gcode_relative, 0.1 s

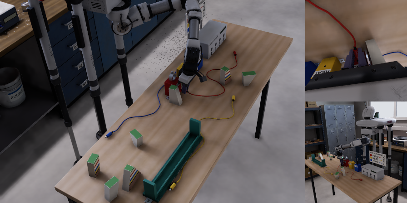R 632 -115 52, -17 1 -99, -10 -100 0, 12. Base. Camera 1175 -1479 1296, -35 66 -67, 91 42 -6

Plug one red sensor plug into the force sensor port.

G91 G1 X-2.7 Y1.3 Z0.5 A-0.1 B0.2 C0.0 S0.0
